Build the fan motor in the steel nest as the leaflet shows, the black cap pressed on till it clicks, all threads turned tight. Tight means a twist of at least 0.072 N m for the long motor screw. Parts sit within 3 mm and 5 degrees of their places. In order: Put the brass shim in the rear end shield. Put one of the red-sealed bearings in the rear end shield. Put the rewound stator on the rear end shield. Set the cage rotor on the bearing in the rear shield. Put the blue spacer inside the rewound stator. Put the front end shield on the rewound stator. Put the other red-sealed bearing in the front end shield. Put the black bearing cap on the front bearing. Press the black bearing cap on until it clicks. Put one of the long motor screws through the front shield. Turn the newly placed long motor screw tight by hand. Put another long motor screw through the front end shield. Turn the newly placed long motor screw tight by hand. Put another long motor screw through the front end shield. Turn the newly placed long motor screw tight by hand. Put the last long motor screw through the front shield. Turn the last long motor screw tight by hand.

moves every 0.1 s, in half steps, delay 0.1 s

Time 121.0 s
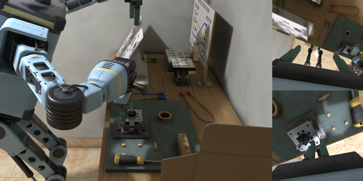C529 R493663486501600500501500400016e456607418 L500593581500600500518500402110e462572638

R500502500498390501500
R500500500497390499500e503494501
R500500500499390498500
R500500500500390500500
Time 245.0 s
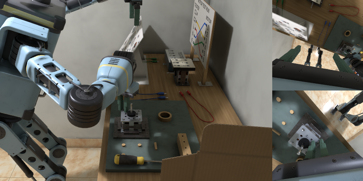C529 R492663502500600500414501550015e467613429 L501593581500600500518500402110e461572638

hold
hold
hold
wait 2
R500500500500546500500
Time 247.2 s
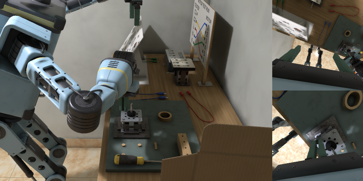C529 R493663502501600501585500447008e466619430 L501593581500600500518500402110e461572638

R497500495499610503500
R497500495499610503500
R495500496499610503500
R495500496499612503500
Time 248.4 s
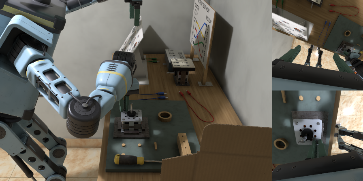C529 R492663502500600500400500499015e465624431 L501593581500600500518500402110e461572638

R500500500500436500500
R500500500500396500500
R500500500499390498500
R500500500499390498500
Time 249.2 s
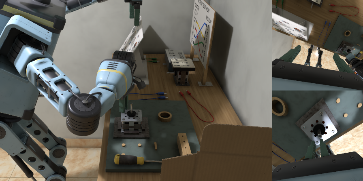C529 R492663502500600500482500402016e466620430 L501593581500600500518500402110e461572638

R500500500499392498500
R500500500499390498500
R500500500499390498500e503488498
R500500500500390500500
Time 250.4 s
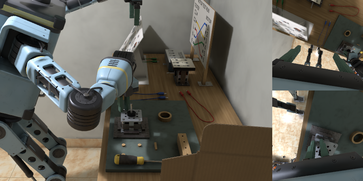C529 R492663502500600500565500576016e467615429 L500593581500600500518500402110e461572638

R500500500499390498500
R500500500499390498500
R500500500499390498500
R500500500500390500500
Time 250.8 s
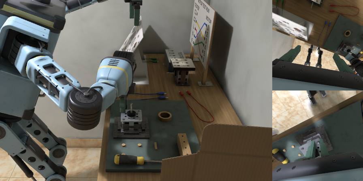C529 R492663502500600499487501599016e467615429 L501593581500600500518500402110e461572638

R500500500500390500500e502488496
R500500500500390500500
R500500500499398498500
R501498502502438499500
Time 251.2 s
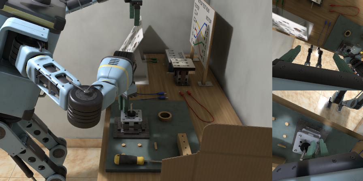C529 R492663502500600500419500559016e467613429 L501593581500600500518500402110e462572638

R500500500500476500500
R500500500500496500500
R500500500500500500484
R500500500
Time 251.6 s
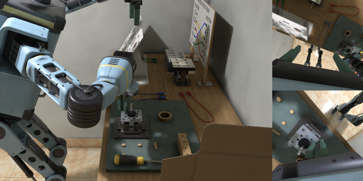C529 R492663502500600500414500550016e467613429 L501593581500600500518500402110e462572638

hold
hold
hold
hold
R500500500500548500500
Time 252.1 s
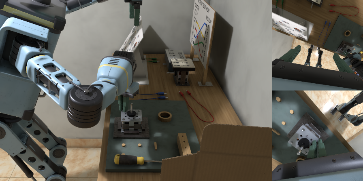C529 R492663502500600500416500554008e467613429 L500593581500600500518500402110e462572638

R500500500500594500500
R500500500501608502500
R502500499501610502500e498500501
R502500499500610500500
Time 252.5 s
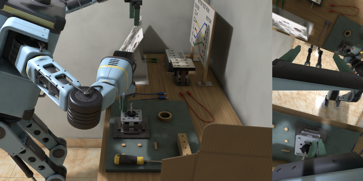C529 R492663502500600500473500596008e467614429 L500593581500600500518500402110e461572638

R502500499500610500500
R502500496500612500500
R502500496500610500500
R502500496498610501500e502500499
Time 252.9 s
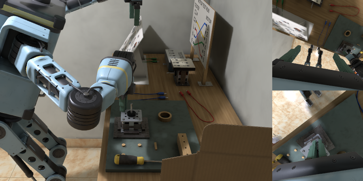C529 R492663502500600500553500585008e467616429 L500593581500600500518500402110e461572638

R502500496499612503500
R501500495501612502500
R501500495498612501500
R499500494498610501500
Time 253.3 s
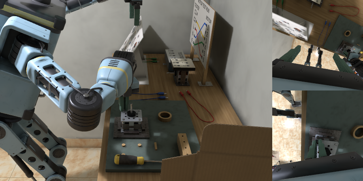C529 R492663503500600501600500507008e467617430 L501593581500600500518500402110e461572638

R499500494498612501500
R499500494499610503500
R499500494499610503500e500502500
R497500495499610503500
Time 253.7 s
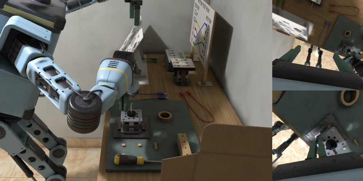C529 R493663502501600501579500439007e466619430 L501593581500600500518500402110e462572638

R497500495499612503500
R497500495500610504500
R495500496500610504500
R495500496499612503500e498504501
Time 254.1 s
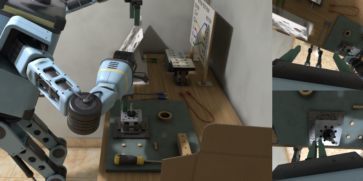C529 R493663502500600501496501400008e466621430 L501593581500600500518500402110e462572638

R496500498499608503500
R496500498499608503500
R496500498501612502500
R496500498501612502500
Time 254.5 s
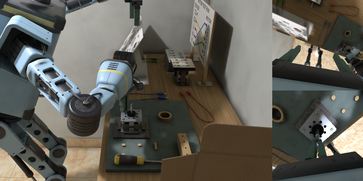C529 R493663502501600500423501436008e466622431 L501593581500600500518500402110e462572638

R497500499501610502500e498504501
R497500499501610502500
R497500499501596502510
R497500499501516502508
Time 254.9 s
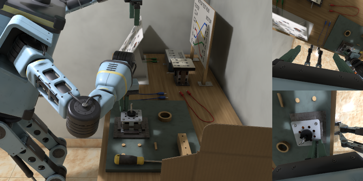C529 R492663502500600500400500500018e465624431 L501593581500600500518500402110e461572638

R500500500500434500500
R500500500499396498500
R500500500499390498500
R500500500499388498500e503486498
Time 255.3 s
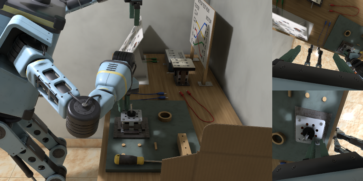C529 R492663502500600500420500440016e465623431 L501593581500600500518500402110e461572638

R500500500500388500500
R500500500500390500500
R500500500499390498500
R500500500499390498500
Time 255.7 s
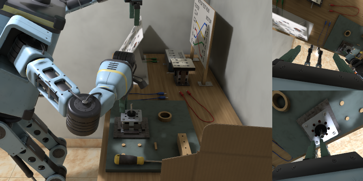C529 R492663502500600500502500400016e466621430 L501593581500600500518500402110e461572638

R500500500499390498500e503488498
R500500500499390498500
R500500500500390500500
R500500500500390500500
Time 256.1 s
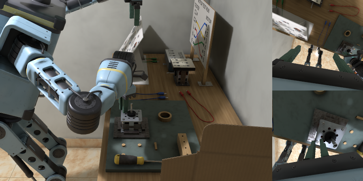C529 R492663502500600500576500435016e466619430 L501593581500600500518500402110e461572638

R500500500499388498500
R500500500499390498500
R500500500499390498500e502490499
R500500500499390498500
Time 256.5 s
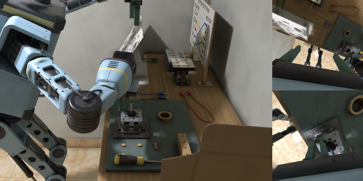C529 R492663502500600500600500503016e466617430 L501593581500600500518500402110e461572638

R500500500499390498500
R500500500500390500500
R500500500500392500500e502490499
R502500499499388498500
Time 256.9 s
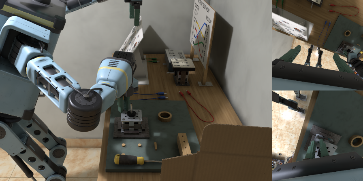C529 R492663502500600500566500575016e467616429 L501593581500600500518500402110e461572638

R500500500499388498500
R501500502499390498500
R501500502500390500500
R500500500500390500500e501488497
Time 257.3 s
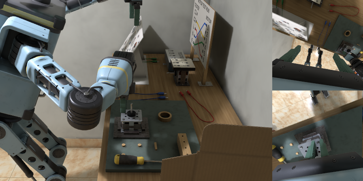C529 R492663502500600500487500599016e467615429 L501593581500600500518500402110e461572638

R500500500499390498500
R500500500501390497500
R498502501500396500500
R500500500500438500500
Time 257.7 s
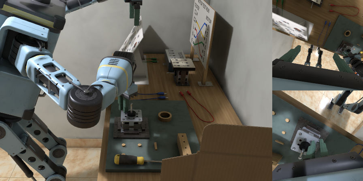C529 R492664502500600500416500554016e467613429 L501593581500600500518500402110e461572638

R500500500500480500500
hold
R500500500500500500485
hold
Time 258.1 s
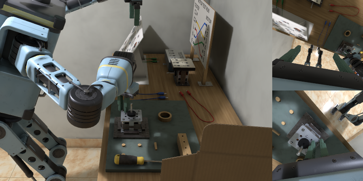C529 R492664502500600500414500551009e467613429 L501593581500600500518500402110e461572638

hold
hold
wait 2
R500500500500546500500
R500500500501592502500
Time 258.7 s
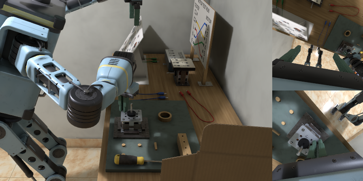C529 R492664502500600500422500562008e467613429 L500593581500600500518500402110e461572638

R500500500501608502500e500502500
R502500499500610500500
R502500499500610500500
R502500499500610500500
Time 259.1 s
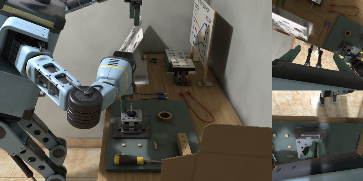C529 R492664502500600500503500600008e467615429 L500593581500600500518500402110e461572638

R501500497501612502500
R502500496501610502500e499500498
R502500496498612501500
R501500495498612501500
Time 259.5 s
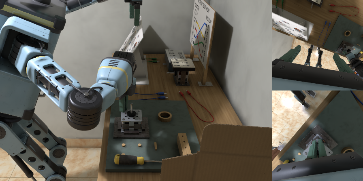C529 R492664502500600500577500564008e467616429 L500593581500600500518500402110e462572638

R501500495498610501500
R500500496498610501500
R500500496498612501500
R499500494499612503500e497502499
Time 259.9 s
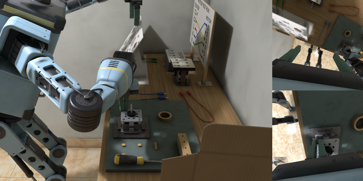C529 R492664503500600500600500497008e467618430 L501593581500600500518500402110e462572638

R499500494499610503500
R499500494499610503500
R497500495499612503500
R497500495499610503500
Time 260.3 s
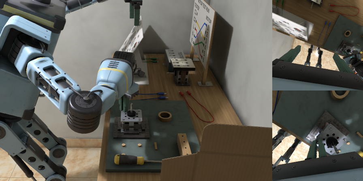C529 R493664502500600501556500417008e466619430 L501593581500600500518500402110e461572638

R497500495499608503500e499502498
R495500496499610503500
R495500496499612503500
R496500498501610502500
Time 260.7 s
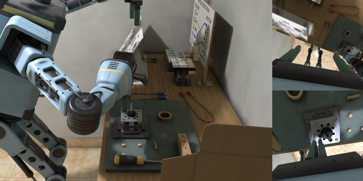C529 R493664502500600500486500401008e466621430 L501593581500600500518500402110e462572638

R496500498501610502500
R496500498501610502500
R496498498499610503500e498504501
R497498499499612503500
